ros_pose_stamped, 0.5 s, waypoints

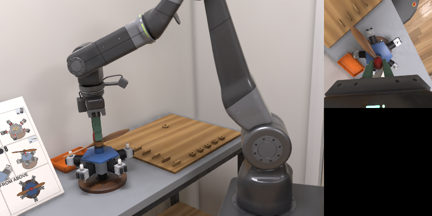R 527 22 972, 0 0 -100, -57 82 0, 26. Base. Camera -27 988 1424, 32 -89 -33, -94 -32 -6
pose: {position: {x: 0.5266, y: 0.0220, z: 0.9716}, orientation: {x: -0.299, y: 0.954, z: 0.000, w: 0.001}}
gripper: {position: 0.0258}
base: {forward: 0.0000, left: 0.0000, turn_left: 0.000}

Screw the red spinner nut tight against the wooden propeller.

pose: {position: {x: 0.5255, y: 0.0222, z: 0.9729}, orientation: {x: -0.200, y: 0.980, z: 0.000, w: 0.000}}
gripper: {position: 0.0408}
